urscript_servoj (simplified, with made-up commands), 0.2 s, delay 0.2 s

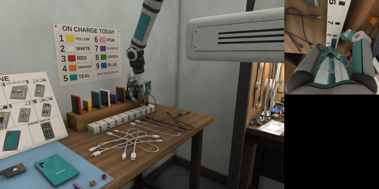R joints 13 62 83 -29 33 58, 648 -210 98, 3 -28 -96, 68 -70 23, 0, tips 0 -5 143, 48 -16 147, 4 6 143, -7 9 146, -10 -1 148. Torso joints 851. Base. Camera -31 560 354, 65 -72 -23, -74 -67 -1
servoj([0.2347, 1.0849, 1.4406, -0.5141, 0.5813, 1.0168])
rq_move(255)
set_thumb([0.000, -0.005, 0.143])
set_index([0.048, -0.016, 0.147])
set_middle([0.004, 0.006, 0.143])
set_ring([-0.007, 0.009, 0.146])
set_little([-0.010, -0.001, 0.148])
set_torso([0.851])
set_base([0.000, 0.000, 0.0000])

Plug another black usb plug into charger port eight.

set_thumb([0.000, 0.008, 0.134])
set_index([0.048, -0.015, 0.147])
set_middle([-0.003, -0.004, 0.135])
set_ring([0.001, -0.001, 0.139])
set_little([0.004, 0.001, 0.140])
set_base([0.000, 0.000, 0.0002])
